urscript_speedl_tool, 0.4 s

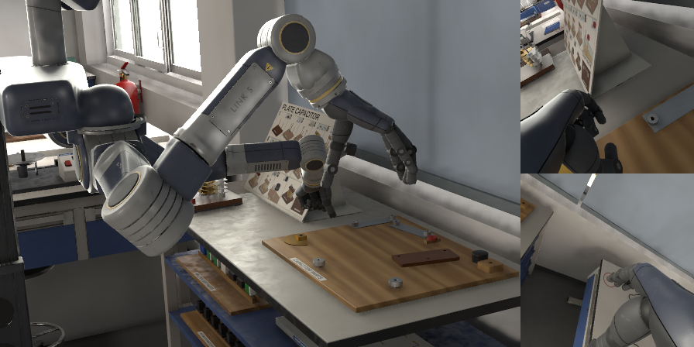R 142 293 1133, 0 100 0, 99 0 14, 96, tips 15 -12 123, 21 106 124, 4 106 125, -13 107 122, -28 104 102. L 144 597 1938, 29 95 9, 28 1 -96, 18, tips 17 -24 106, 17 -70 107, 6 -44 74, -10 -40 66, -21 -39 60. Base. Camera 651, -1 24 97, 100 5 0

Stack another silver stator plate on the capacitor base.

speedl(in_tool([0.000, 0.000, 0.000, 0.00, 0.00, 0.00]), a=5) # right
rq_move(0) # right
set_thumb([0.000, 0.000, 0.000]) # right
set_index([0.000, 0.000, 0.000]) # right
set_middle([0.000, 0.000, 0.000]) # right
set_ring([0.000, 0.000, 0.000]) # right
set_little([0.000, 0.000, 0.000]) # right
speedl(in_tool([-0.001, 0.017, 0.030, 0.00, 0.00, 0.00]), a=5) # left
rq_move(208) # left
set_thumb([0.000, 0.000, 0.000]) # left
set_index([0.000, 0.000, 0.000]) # left
set_middle([0.000, 0.000, 0.000]) # left
set_ring([0.000, 0.000, 0.000]) # left
set_little([0.000, 0.000, 0.000]) # left
set_base([0.000, 0.000, 0.000])
